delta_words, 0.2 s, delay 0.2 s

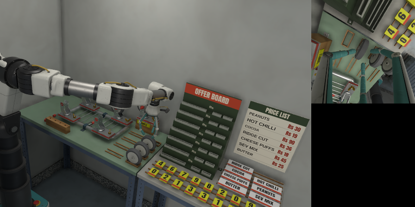R 77 860 1291, 0 100 0, -49 0 -87, 54, tips 0 -34 200, 29 17 199, -29 16 200. Base. Camera 981, 6 45 89, 99 -13 0

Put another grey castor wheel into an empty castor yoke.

R down 19 away 1 close 1t500500500i500500500m500500500 B500500500
